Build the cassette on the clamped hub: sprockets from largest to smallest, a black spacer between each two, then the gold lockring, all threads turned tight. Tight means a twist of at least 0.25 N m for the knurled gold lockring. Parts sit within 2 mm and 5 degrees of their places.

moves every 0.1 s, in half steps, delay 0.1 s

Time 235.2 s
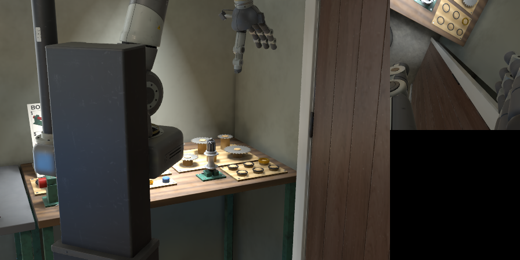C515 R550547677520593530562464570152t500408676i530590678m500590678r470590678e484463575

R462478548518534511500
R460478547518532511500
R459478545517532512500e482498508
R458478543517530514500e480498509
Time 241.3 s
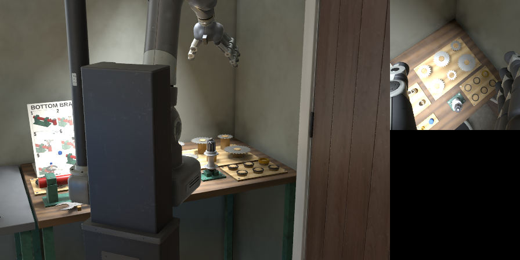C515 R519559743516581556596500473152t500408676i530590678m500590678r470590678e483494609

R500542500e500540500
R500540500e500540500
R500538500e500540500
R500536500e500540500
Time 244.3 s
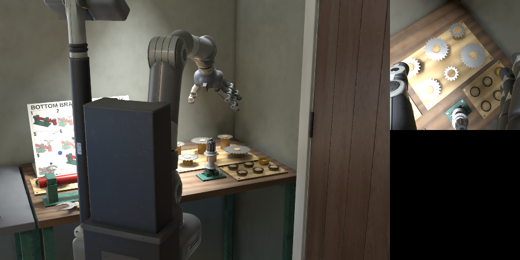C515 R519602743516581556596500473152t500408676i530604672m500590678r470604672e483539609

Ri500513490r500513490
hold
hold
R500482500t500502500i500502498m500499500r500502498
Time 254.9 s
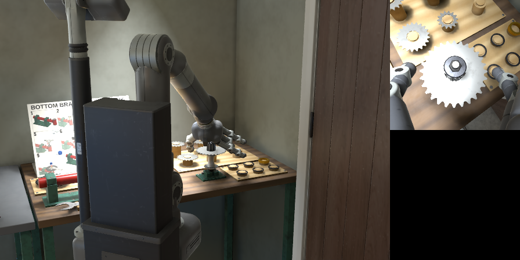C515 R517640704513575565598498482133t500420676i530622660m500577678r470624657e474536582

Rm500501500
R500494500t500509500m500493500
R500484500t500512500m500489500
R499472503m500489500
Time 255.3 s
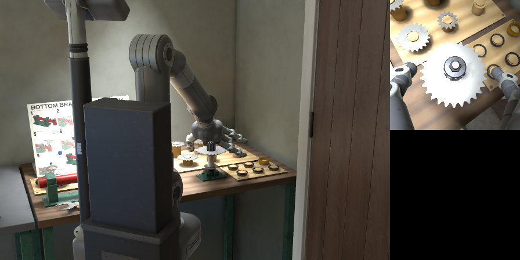C515 R517639704513575565598498482126t500424677i530624657m500573678r470625657e474536582

R500464504498500501500t500507500m500489500
R499458512494504501500t500505500m500489500
R497452523490510502500t500505500m500489500
R496452530486514504500t500507500m500489500
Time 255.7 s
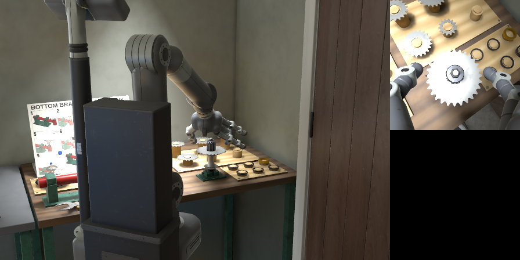C515 R516631706514577562598498480103t500433677i530624657m500559678r470625657e471536580

R498454534485516505500t500509500m500488499
R505460531485516505500t500509499m500488493
R518470525485516505500t500509500m500488488
R534482518486516504500t500509500m500488484
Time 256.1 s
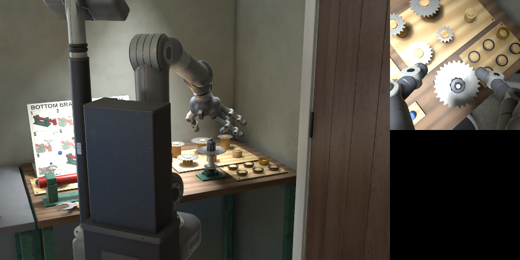C515 R517622712518584551595499468078t500441676i530624657m500543674r470625657e473536586

R548492509487516506500t500509500m500496493
R554498504485516507500t500511493m500497494
R556500503485514507500t500511488
R555500506485514507500t500512484
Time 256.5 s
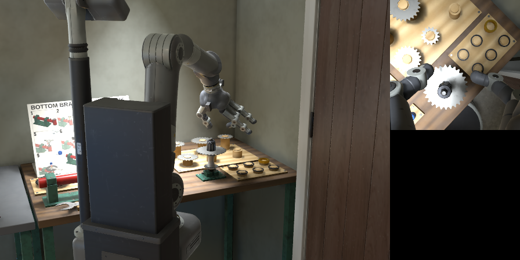C515 R527620714519590539590499457058t500454673i530624657m500535662r470625657e481537594

R554502504485516507500t500509493m500498499r500499501
R548510500488516508500t500503502i500496504m500494498r500495504
R538522496488516508500t500498502i500501500m500500499r500499500
R525534493488516508500t500500494m500502500r500501499
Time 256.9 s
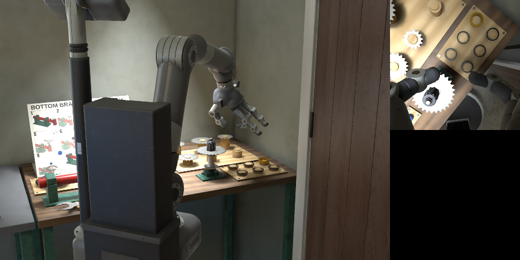C515 R539622714518595527585500447044t500463664i530623658m500531659r470622659e489539603

R517546490487516510500t500501495m500502501
R514552487488514512500t500501500i500499501m500496499r500499501e533514525
R512552488489514509500t500498502i500501499m500501500r500501500e532514523
R513552485489516509500t500500499m500501500
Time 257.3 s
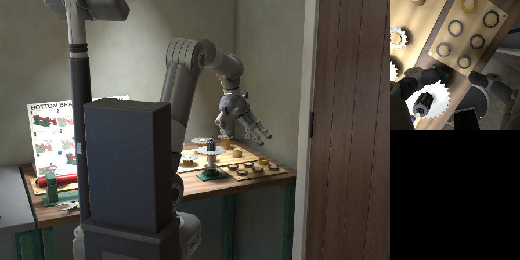C515 R542632711513598516578500437044t500464661i530623658m500531659r470624658e496542610

R512552488490516511500t500501497m500503501
R512552488490516511500i500502498
R512552488487514510500
R512550488489514509500
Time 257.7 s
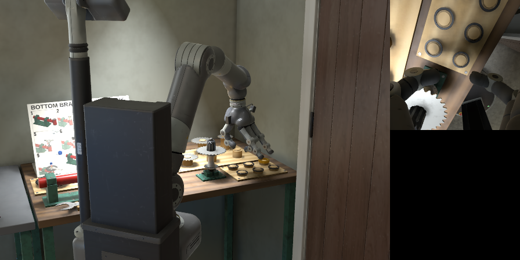C515 R545644708506600507569501428046t500464658i530623659m500533660r470625656e502545616

R510548489491514509500
R507544490493510508500
R505540496
R504534498498502501500
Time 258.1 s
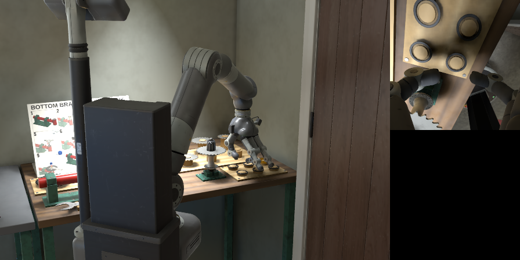C515 R547654706500600500563500422046t500464658i530623659m500534660r470625656e508550622

R499524498
R498516501
hold
hold
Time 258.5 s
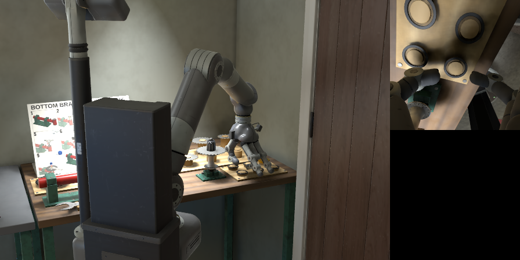C515 R547659706500600499562499422046t500464658i530623659m500534660r470625656e509551623

hold
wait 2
R501512497502500499500
R502522495
R500524496
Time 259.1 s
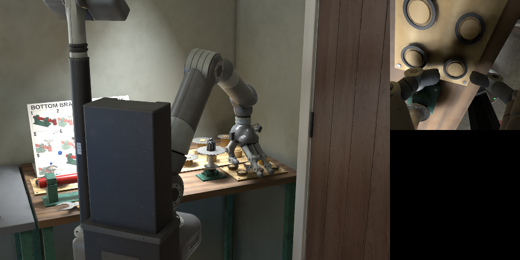C515 R547661705500600500562500422046t500464658i530623659m500534660r470625656e509551623

R499522498
hold
hold
hold
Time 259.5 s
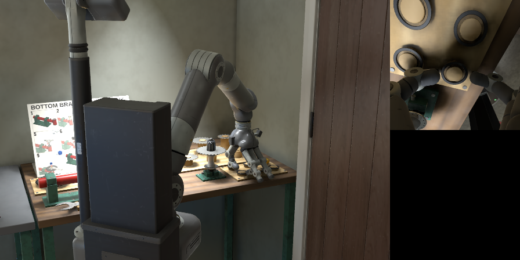C515 R547664705500600500562500422046t500464658i530623659m500534660r470625656e510552624

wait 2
Rt500503500i500502498m500495500
hold
Rm500495500
Rt500502500m500499500
Rt500505499i500501499m500496499r500497503
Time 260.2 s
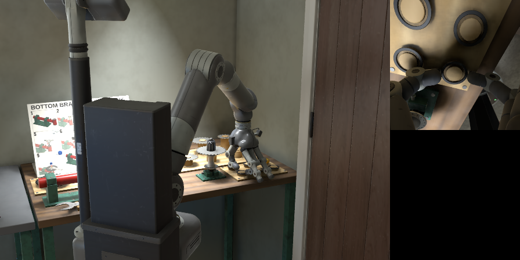C515 R547664705500600500562500422040t500466658i530622660m500530660r470625656e510552624

Rt500501499i500503497m500498499r500499501
Rt500504498i500501499m500494498r500497503
Rt500501499i500503497m500497499r500500499
Rt500504499i500500499m500493498r500498501
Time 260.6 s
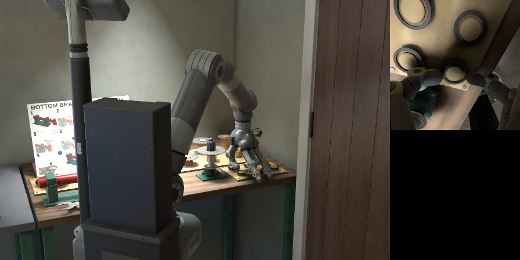C515 R547664705500600500562500422035t500469658i530621660m500527659r470623659e510552624

Rt500507498i500497503m500489496r500495504
Rt500507497i500494505r500494505
Rt500508497i500494505m500489496r500494504
R500502500t500507497i500493505m500490496r500496503
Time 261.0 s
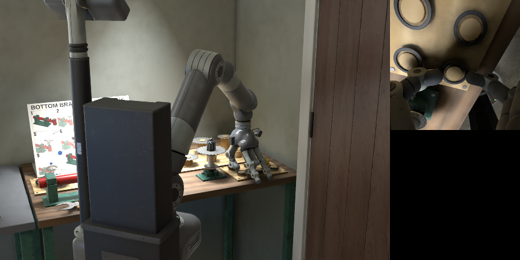C515 R547664705500600500562500422035t500469658i530616664m500527660r470614666e510552624

Rt500506498r500496502
Ri500496503m500491497r500495503
R500492500t500505498i500496503m500492497
R500476500i500497502r500494504
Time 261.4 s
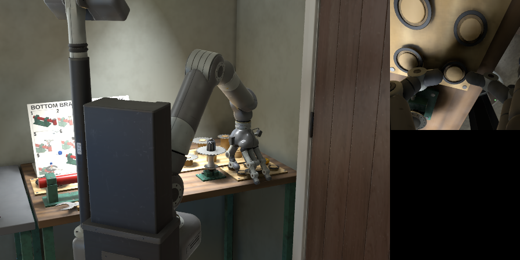C515 R547664705500600500562500422035t500469658i530610669m500527660r470608670e510552624

R500460500500498500500i500499500r500494503
R500452500500496500500m500493497r500496502
R500438500500490500500t500504498i500499500r500498501
R500420500500486500500i500495503m500493498r500496502e492488477
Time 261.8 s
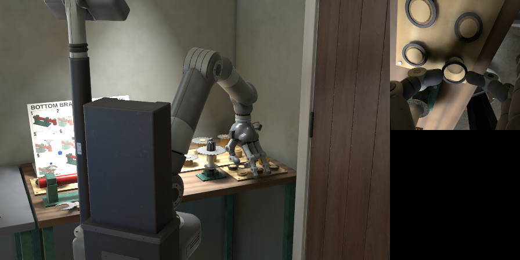C515 R547657705501600500564500423035t500469658i530606671m500527660r470601674e508550622

R496406500500482500500i500494504
R487404499498480501500i500495503r500497501
R459418501498480501500i500498501m500494498
R426444501500480500500t500504499i500501499r500499500
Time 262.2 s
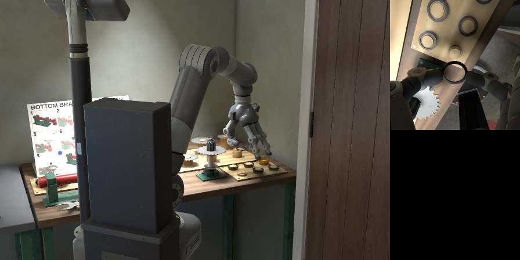C515 R546637705501600500573500432035t500469658i530601674m500527660r470598675e505547617

R409462502500480500500t500503499m500495498r500501499
R404468501498480501500r500503499
R417476500498482501500i500501499r500504498
R433486502501486502500i500501499r500504498
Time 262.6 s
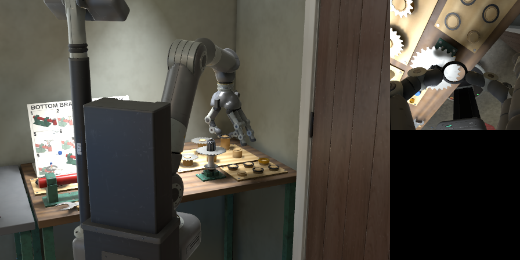C515 R528627705501600500583500444035t500469658i530602673m500527660r470598675e496543612

R456502500499492503500i500502498r500504497
R478516501i500503498m500496498r500504498
R494526501i500503498r500504498
R498528501
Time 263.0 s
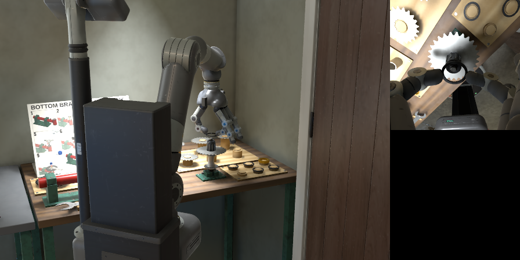C515 R517627705500600500586500450035t500469658i530604672m500527660r470603672e492541611

R500520500
hold
R502502499i500499501m500495498r500499500
Rr500498501
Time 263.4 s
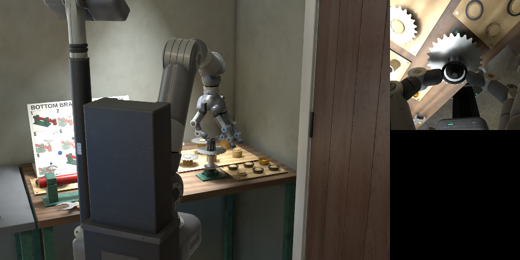C515 R517631705500600500586500450035t500469658i530606670m500527660r470606671e493542612

Ri500498501
Ri500498501
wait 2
R499504498
R497508499
R498516501
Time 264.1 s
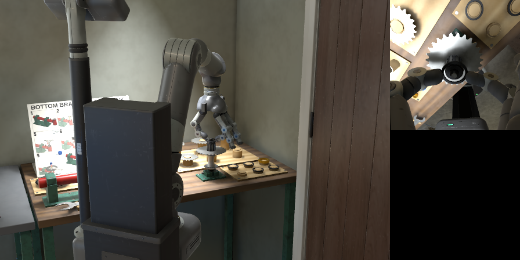C515 R517632705500600500586500450035t500469658i530603672m500527660r470604672e493542612

R500522500
R500526500
R500528500
R500528500
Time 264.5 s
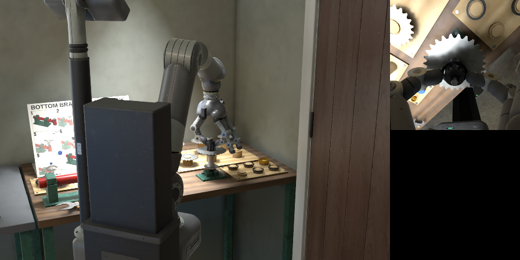C515 R517637705500600500586500450035t500469658i530603672m500527660r470604672e494542612

R500526500
hold
R500504500
hold
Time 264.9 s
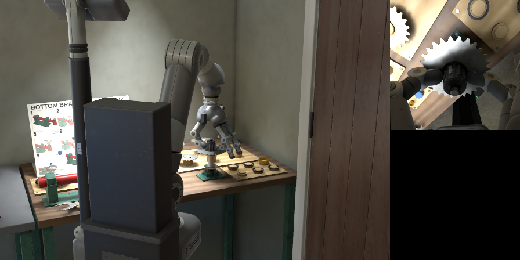C515 R517641705500600500586500450035t500469658i530603672m500527660r470604672e494543614

hold
Rt500501500m500497499
Rt500501500m500499500
Rt500498500m500502500
Rt500497500m500503500
Rt500495500m500505500
Rt500497500i500510494m500505500r500510494
Ri500514491m500503500r500515490
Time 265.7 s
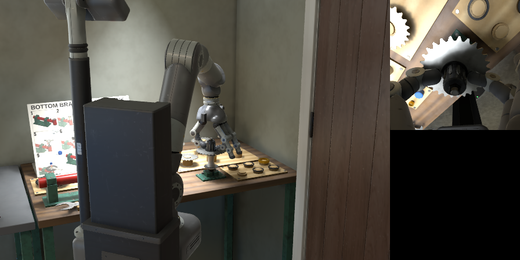C515 R517641705500600500586500450042t500466658i530604672m500531660r470604672e494543614

Ri500515490r500515489
Ri500512491r500511492
Rr500507494
Ri500504496
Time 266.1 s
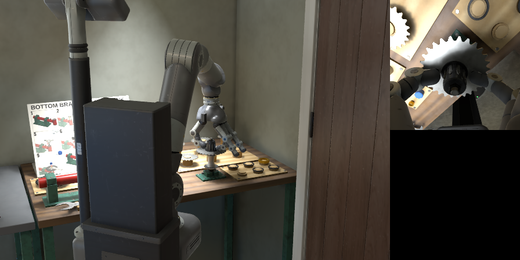C515 R517641705500600500586500450045t500465658i530621660m500533660r470622659e494543614

Rr500502498
Ri500502498
R500490500t500496506m500509511
R500470500t500488516m500512516
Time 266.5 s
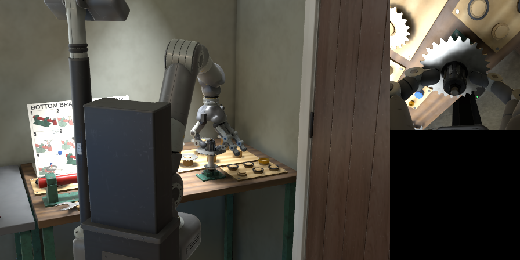C515 R517641705500600500586500450045t500465658i530624657m500533661r470624657e494543614

R500450509505496498500t500477516m500519513
R495438528512492492500t500472510m500526507
R491448552519490489500t500479504
R490476575524488489500m500512501
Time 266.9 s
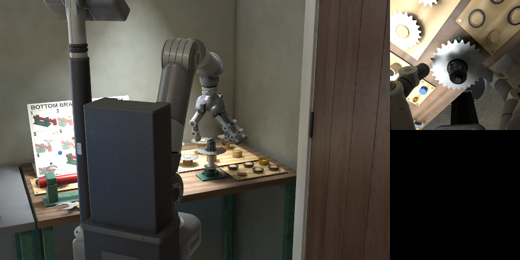C515 R516630710504600507588500453098t500439676i530625657m500560678r470624657e492542611

R491504587527488488500t500496499e509506516
R487520593530488489500
R487526593531488491500t500499500
R488528595531486491500
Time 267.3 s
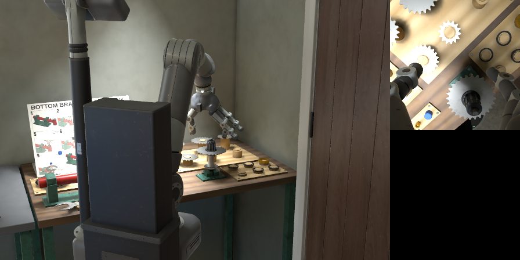C515 R514630729510596527592501462111t500432676i530625657m500567678r470624657e493543615

R488528595532486488500
R486528596532488488500
R486528596533488490500
R488528595531486491500
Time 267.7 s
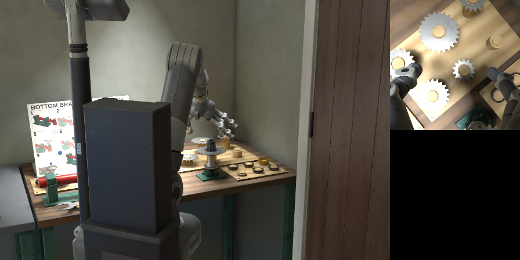C515 R511636751514587548596500471112t500431676i530625657m500567678r470624657e495546623

R490528590530486489500
R491528583528488490500
R490530561524492494500
R497532532514496496500
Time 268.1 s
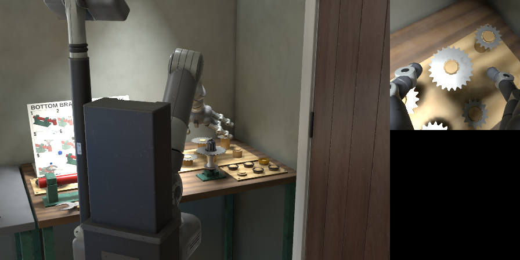C515 R509642770514574565598498480113t500431676i530625657m500567678r470624657e495552633

R500526509
R501514502
hold
hold
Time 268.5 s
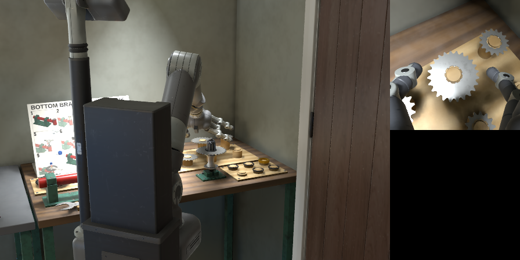C515 R509646773515572568598498481113t500431676i530625657m500567678r470624657e494554637

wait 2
R499512498
R498524496501500502500
R499526498
R502520499
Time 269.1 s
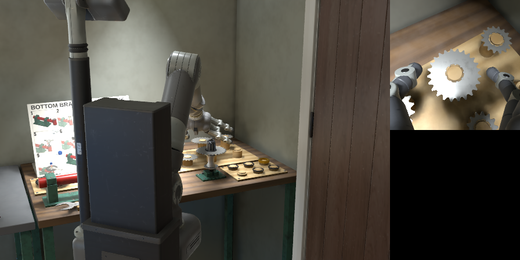C515 R508649773514572568598498481113t500431676i530625657m500567678r470624657e493554637

R500512500
hold
hold
hold
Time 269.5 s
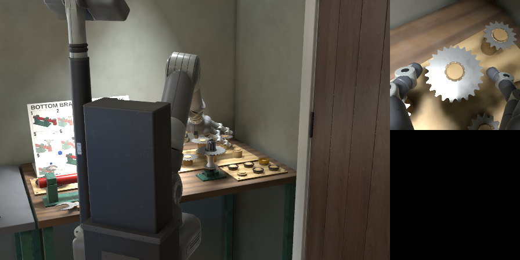C515 R509652773514572568598498481113t500431676i530625657m500567678r470624657e493555639

hold
Rt500507500m500486501
hold
Rm500486501
Rm500486500
Rt500505500m500486500
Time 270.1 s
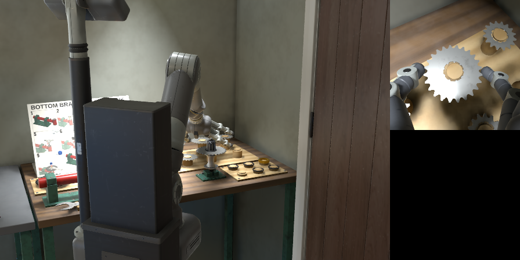C515 R509651773514572568598498481097t500436676i530625657m500556679r470624657e493555639

Rt500508499
Rt500511499
Rt500512499
Rt500512500m500487499
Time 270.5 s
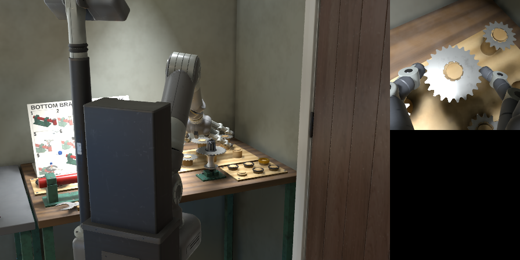C515 R509651773514572568598498481095t500437675i530625657m500556679r470624657e493555639

Rt500512501
hold
hold
R502484499e510498493
R502470499e514494487
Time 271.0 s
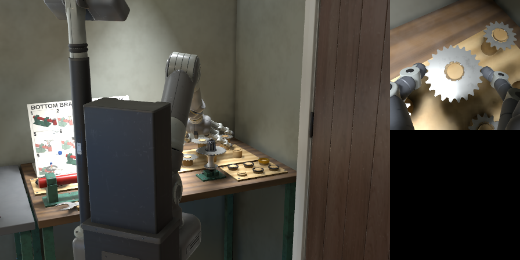C515 R509651773514572568598498481095t500438676i530625657m500557679r470624657e493555639

R501464493
R500466485500502500500
R504466465500504500500
R506464445500506500500
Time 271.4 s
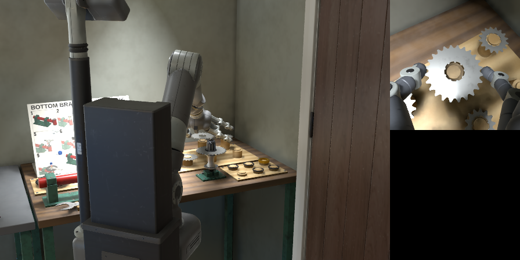C515 R509646772514572568598498481095t500439676i530625657m500557679r470624657e494553635

R508458424500508500500
R508454411500508500500
R510452406498508501500
R510454406497510499500
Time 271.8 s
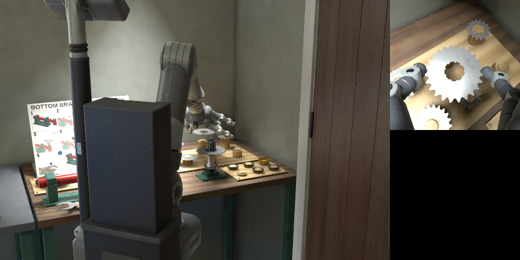C515 R510636756518571568597498475095t500439676i530625657m500557679r470624657e489544620

R509460404497510499500
R509468399498510501500
R512476396500510500500
R511482397499510498500
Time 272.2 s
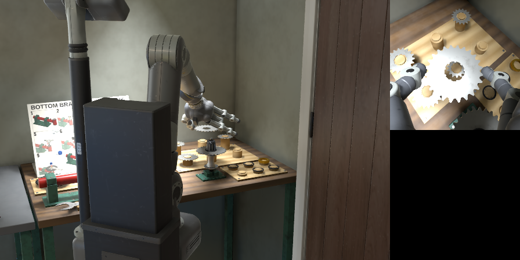C515 R513627734523571566595498468095t500439676i530625657m500557679r470624657e481537599

R509484399497510499500
R512486405498508501500
R509494422498506501500
R505502443498506501500
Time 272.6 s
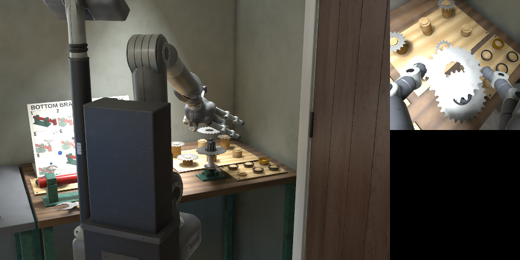C515 R515624712528571565592498462095t500439676i530625657m500557679r470624657e470536580

R503514468
R502524486
R503528497
R500526500
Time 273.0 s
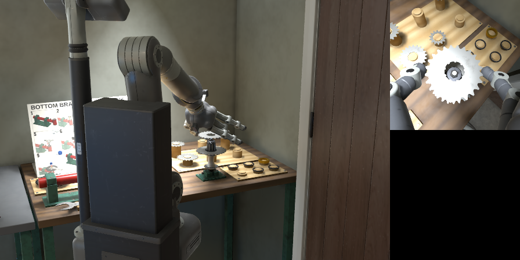C515 R516626704530571564591498460095t500439676i530625657m500557679r470624657e467537574

R500516500
hold
hold
hold
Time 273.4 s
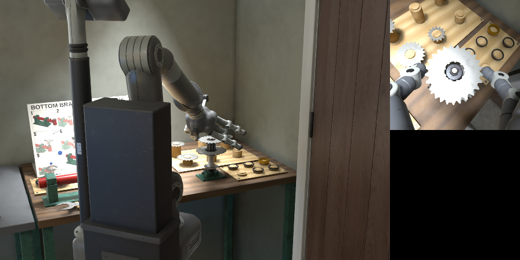C515 R516630704530571563591498460095t500439676i530625657m500557679r470624657e467536576

hold
R500502500
R498504501
R497510499
R499512498
R502514499
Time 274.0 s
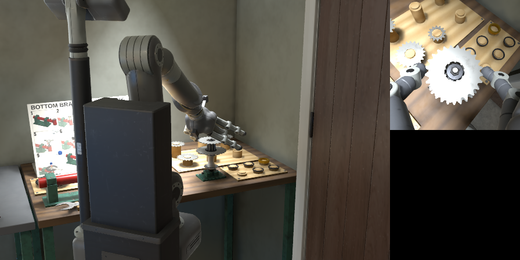C515 R516631704530571563591498460095t500439676i530625657m500557679r470624657e468536576

R500516500
hold
R500502500
hold
